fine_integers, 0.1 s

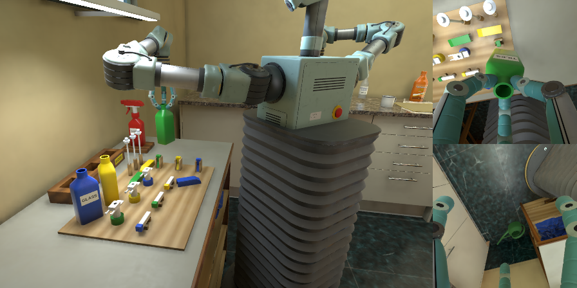R 306 -388 312, 0 0 -100, 0 100 0, 142, tips 0 -82 147, 71 41 147, -71 41 147. L 373 377 272, 0 0 -100, 92 -38 0, 19, tips 0 17 146, 17 -10 146, -15 -9 146. Base. Camera -569 703 494, 80 -48 -36, -51 -86 2
30610,-38814,31165,-20,-31413,-22,14210,0,-8182,14668,7069,4080,14674,-7070,4080,14674,37311,37727,27196,-26097,-17489,-6,1941,0,1676,14598,1688,-959,14630,-1462,-857,14559,0,0,0

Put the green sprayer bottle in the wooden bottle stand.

30610,-38835,31159,-19,-31412,-24,14210,0,-8180,14669,7068,4079,14675,-7068,4079,14675,36823,38369,27241,-25428,-18442,0,475,0,295,13910,-224,219,13445,216,-76,13615,-4,16,0
